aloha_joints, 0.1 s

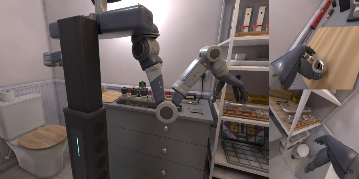R joints 103 29 -30 118 22 -105 2, 209 -564 189, 0 1 -100, 50 -87 -1, 96, tips 15 -12 123, 21 106 124, 4 106 125, -13 107 122, -28 104 102. L joints 92 79 -103 75 114 -50 -56, 436 496 86, 0 0 -100, -90 44 0, 77, tips 15 -1 124, 24 -92 125, 7 -92 125, -10 -40 66, -21 -39 59. Torso joints 679. Base. Camera -524 -485 388, 85 47 -24, 48 -88 -1
[1.597, 1.385, -1.791, 1.303, 1.992, -0.871, -0.978, 0.80, 0.015, -0.001, 0.124, 0.024, -0.092, 0.125, 0.007, -0.092, 0.125, -0.010, -0.040, 0.066, -0.021, -0.039, 0.059, 1.799, 0.510, -0.522, 2.067, 0.385, -1.838, 0.028, 1.00, 0.015, -0.012, 0.123, 0.021, 0.106, 0.124, 0.004, 0.106, 0.125, -0.013, 0.107, 0.122, -0.028, 0.104, 0.102, 0.679, 0.000, 0.000, 0.000]

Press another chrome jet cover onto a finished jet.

[1.591, 1.371, -1.804, 1.265, 2.000, -0.857, -0.999, 0.80, 0.015, 0.000, 0.124, 0.024, -0.092, 0.125, 0.006, -0.092, 0.125, -0.010, -0.040, 0.066, -0.021, -0.039, 0.059, 1.802, 0.500, -0.525, 2.065, 0.380, -1.829, 0.022, 1.00, 0.015, -0.012, 0.123, 0.021, 0.106, 0.124, 0.004, 0.106, 0.125, -0.013, 0.107, 0.122, -0.028, 0.104, 0.102, 0.681, 0.000, 0.000, 0.000]
